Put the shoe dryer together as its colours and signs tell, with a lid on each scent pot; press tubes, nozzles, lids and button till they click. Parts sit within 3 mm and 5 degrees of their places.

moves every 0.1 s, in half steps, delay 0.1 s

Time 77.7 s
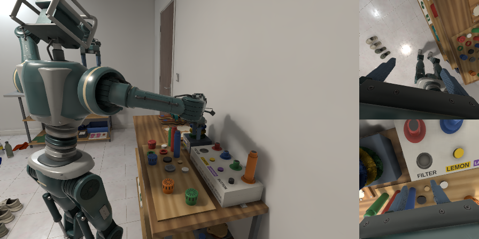C519 R527601489503600502526501403054e513541414 L371519536500600500589500454110e300479517

R411466526501500496500e502492524
R417484525e500502528
R434496520500500498500e500506524
R455500513e499504520
R481502505
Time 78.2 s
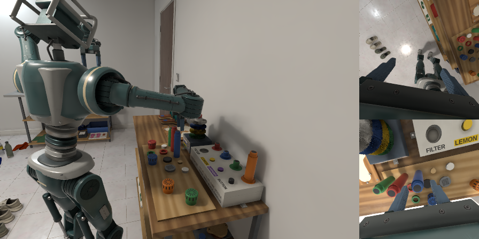C519 R506594495506600503526501403054e514540419 L371519536500600500589500454110e300479517

hold
hold
hold
R502516500
R502532498
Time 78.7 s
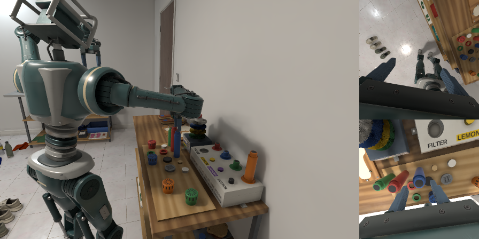C519 R503594496506600503526501403054e514540421 L371519536500600500589500454110e300479517

R500542498
R500542500
R500542500
R500542500
R500538500
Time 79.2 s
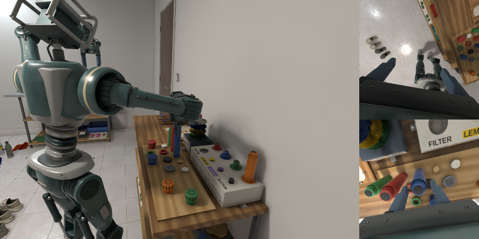C519 R503604496506600503526501403054e513543420 L371519536500600500589500454110e300479517

R500530500
R500516500
hold
R500500500
R500500500502500500472
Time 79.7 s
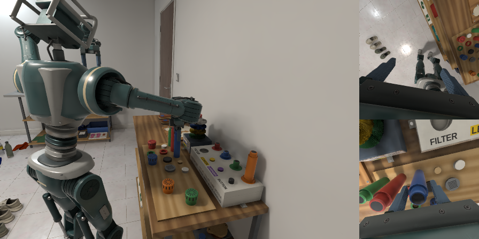C519 R503610496506600503526501403054e513546421 L371519536500600500589500454110e300479517

hold
hold
hold
hold
hold
R500484500
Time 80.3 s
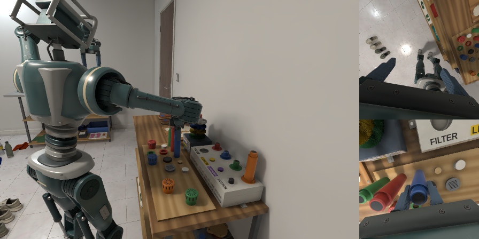C519 R503610496506600503526502403038e513546420 L371519536500600500589500454110e300479517

R502456500
R516430496
R536414484
R563416474
R582436465e503466463
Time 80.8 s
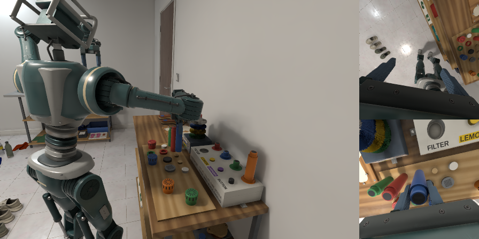C519 R507597494506600504526502403038e513541418 L371519536500600500589500454110e300479517

R595456461
R603466458
R605474456
R603478458500500498500
R607478456
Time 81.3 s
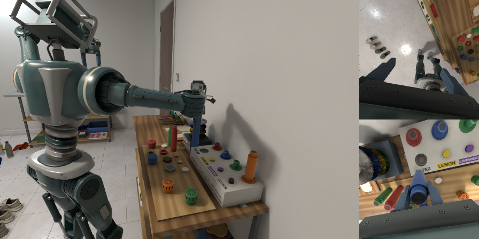C519 R531585484506600504526502404038e513535409 L371519536500600500589500454110e300479517

R605478458
R605482458
R605486458
R593492462
R569502471
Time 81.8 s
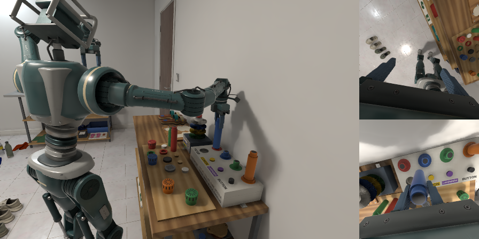C519 R559580473506600504526502403038e514534409 L371519536500600500589500454110e300479517

R540508486
R519512495
R504510499
hold
hold
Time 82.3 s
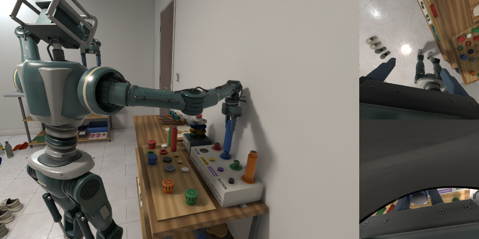C519 R570582468507600504526502404038e514535413 L371519536500600500589500454110e300479517

hold
R498504500
R498508500498500500500
R498518500
R500526500e500498498
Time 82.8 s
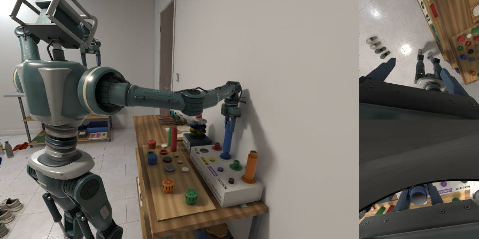C519 R569583468507600503526501403038e514535413 L371519536500600500589500454110e300479517

R500530500
R500530500
R500530500
R500530500
R500538500
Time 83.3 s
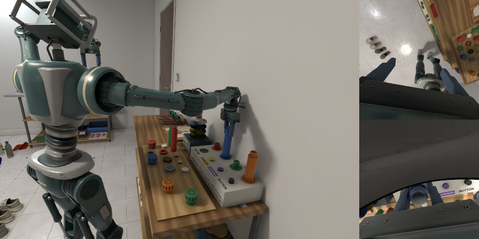C519 R569589468507600503526501403038e514536413 L370519536501600500589500454110e300479517

R502544500
R500532498
R500520498
R500508498
R498498498
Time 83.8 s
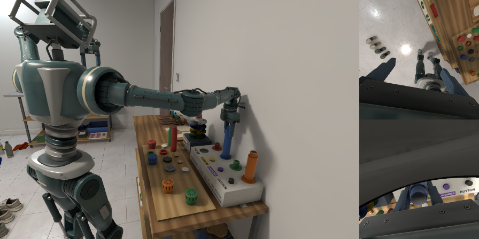C519 R570589469508600504526502403038e514536413 L370520536500600500589500454110e300479517

R498496498
hold
hold
hold
R500498500500500500500
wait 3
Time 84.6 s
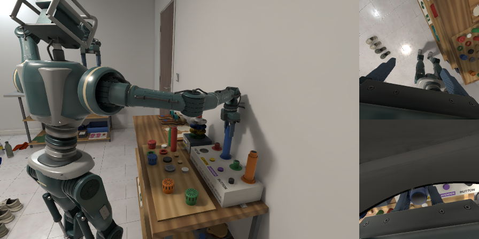C519 R570589469508600504526502403038e514536413 L371519536500600500589500454110e300479517

R500500500500500500523
hold
hold
R498500500
R498498500
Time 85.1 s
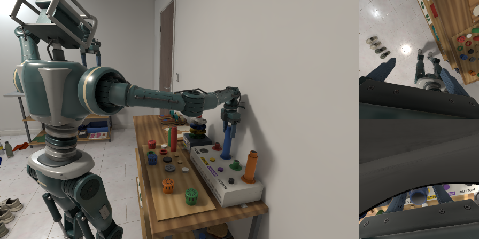C519 R570589469508600504526502403061e514536413 L371519536500600500589500454110e300479517

R498478498
R498450498498500502506
R486428502
R469422507
R443458509
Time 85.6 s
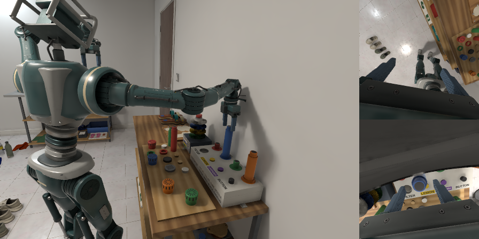C519 R567578469507600503526501403067e514534413 L371519536500600500589500454110e300479517

R419506514500500502500
R409548516
R412564517499500504500
R415572515
R415574515501500504500
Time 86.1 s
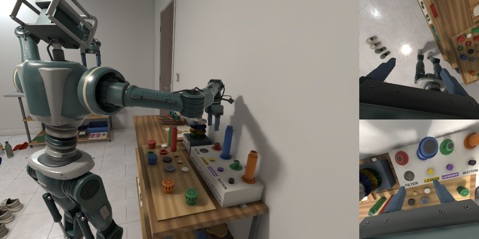C519 R546584473505600502526501403067e513534404 L371519536500600500589500454110e300479517

R417572514501500504500
R418572516
R420572516
R418572516501500504500e501510510
R417572514
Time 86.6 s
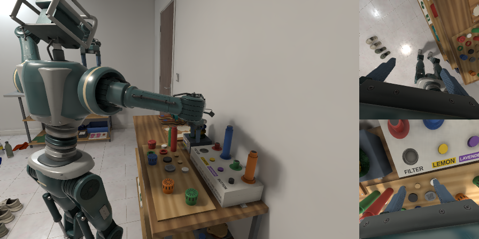C519 R525603477503600502526501403067e512538402 L371519536500600500589500454110e300479517

R418570516
R419570514498498502500
R418572516
R420570516500500502500
R423568514501500504500
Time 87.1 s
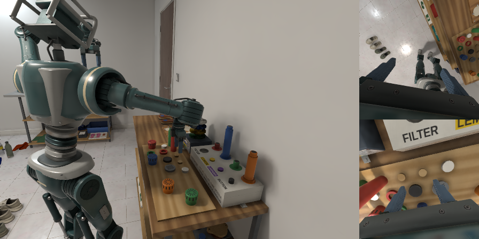C519 R503622481501600501526501404067e512544408 L371519536500600500589500454110e300479517

R435556512
R451542509
R473522506
hold
R500500500
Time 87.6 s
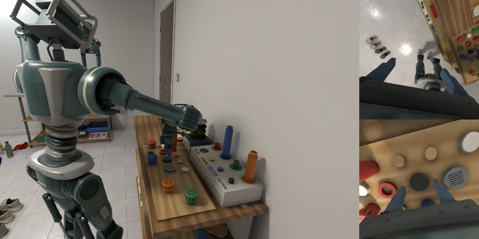C519 R490633484499600501526502404067e511552416 L371519536500600500589500454110e300479517

hold
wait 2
R500512500
R500524500
R500528498
R500522498
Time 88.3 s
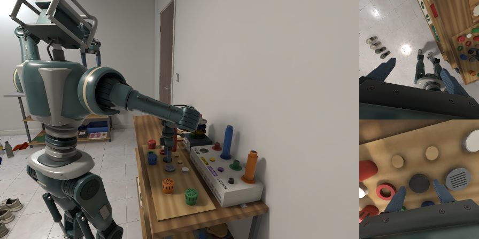C519 R490636484499600502526502404067e511553416 L371519536500600500589500454110e300479517

R500512500
hold
hold
R500500500500502500472
hold
hold
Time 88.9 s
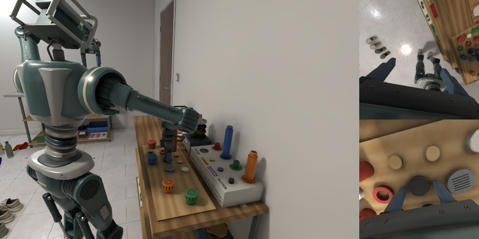C519 R490638483499600502526502403065e511554416 L371519536500600500589500454110e300479517

hold
hold
hold
R500496500
R502476500
R510452500
